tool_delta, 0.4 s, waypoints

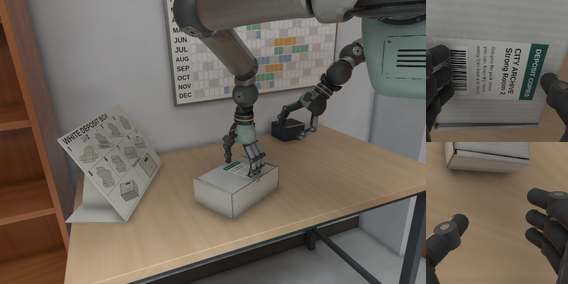R 252 330 980, -63 78 1, -63 -52 58, 59, tips 0 -39 145, 23 38 146, 0 37 147, -23 38 146. L 69 409 881, -7 100 7, -73 -10 68, 90, tips 0 55 145, 23 -54 146, 0 -53 146, -23 -54 146. Base. Camera 511, -2 35 94, 100 6 0

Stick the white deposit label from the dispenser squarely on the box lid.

R499501501500500500501t500500500i500500500m500500500r500500500 L500503484500500500499t500500500i500501500m500501500r500500500 B500500500
